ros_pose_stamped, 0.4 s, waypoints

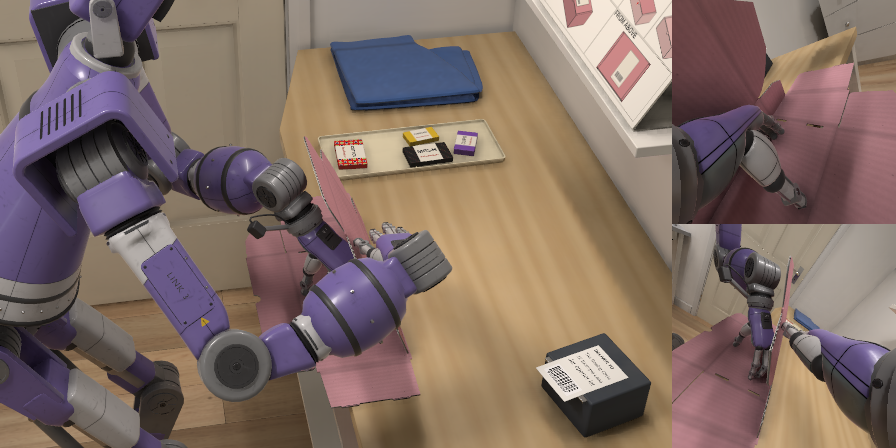R 469 -152 879, 1 22 -98, 6 97 22, 29, tips 56 104 74, 26 141 100, 4 154 102, -17 142 101. L 402 -42 766, 2 -1 -100, -78 63 -2, 94, tips 15 7 124, 21 -101 125, 4 -101 126, -12 -102 122. Base. Camera 143 -1427 2023, 15 78 -61, 98 -18 0
right_pose: {position: {x: 0.4686, y: -0.1518, z: 0.8792}, orientation: {x: 0.031, y: 0.994, z: 0.109, w: 0.002}}
right_gripper: {position: 0.0287}
right_thumb: {thumb_x: 0.0561, thumb_y: 0.1036, thumb_z: 0.0742}
right_index: {index_x: 0.0265, index_y: 0.1408, index_z: 0.1004}
right_middle: {middle_x: 0.0041, middle_y: 0.1537, middle_z: 0.1020}
right_ring: {ring_x: -0.0172, ring_y: 0.1419, ring_z: 0.1014}
left_pose: {position: {x: 0.4020, y: -0.0415, z: 0.7665}, orientation: {x: -0.430, y: 0.903, z: -0.007, w: 0.006}}
left_gripper: {position: 0.0938}
left_thumb: {thumb_x: 0.0148, thumb_y: 0.0074, thumb_z: 0.1240}
left_index: {index_x: 0.0213, index_y: -0.1013, index_z: 0.1250}
left_middle: {middle_x: 0.0038, middle_y: -0.1014, middle_z: 0.1255}
left_ring: {ring_x: -0.0124, ring_y: -0.1018, ring_z: 0.1216}
base: {forward: 0.0000, left: 0.0000, turn_left: 0.000}

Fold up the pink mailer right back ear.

right_pose: {position: {x: 0.5594, y: -0.1575, z: 0.8480}, orientation: {x: 0.067, y: 0.978, z: 0.194, w: 0.047}}
right_gripper: {position: 0.0292}
right_thumb: {thumb_x: 0.0582, thumb_y: 0.1026, thumb_z: 0.0742}
right_index: {index_x: 0.0267, index_y: 0.1437, index_z: 0.0965}
right_middle: {middle_x: 0.0041, middle_y: 0.1533, middle_z: 0.1022}
right_ring: {ring_x: -0.0172, ring_y: 0.1450, ring_z: 0.0973}
left_pose: {position: {x: 0.4018, y: -0.0416, z: 0.7617}, orientation: {x: -0.429, y: 0.903, z: -0.001, w: 0.001}}
left_gripper: {position: 0.0941}
left_thumb: {thumb_x: 0.0147, thumb_y: 0.0058, thumb_z: 0.1249}
left_middle: {middle_x: 0.0049, middle_y: -0.1046, middle_z: 0.1253}
left_ring: {ring_x: -0.0124, ring_y: -0.1016, ring_z: 0.1216}
base: {forward: -0.0005, left: -0.0004, turn_left: 0.000}
